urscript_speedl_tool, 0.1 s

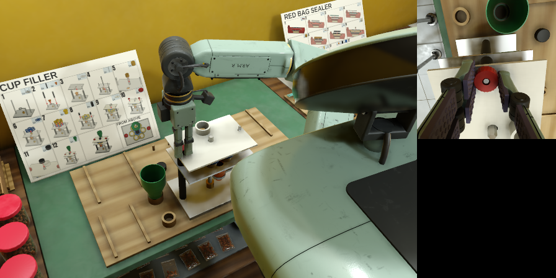R -59 641 683, 0 100 0, -40 0 92, 25. Base. Camera 864, 1 67 74, 100 -2 0

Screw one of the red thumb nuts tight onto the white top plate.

speedl(in_tool([0.000, 0.000, 0.000, 0.00, -0.02, 0.06]), a=5)
rq_move(169)
set_base([0.000, 0.000, 0.00])
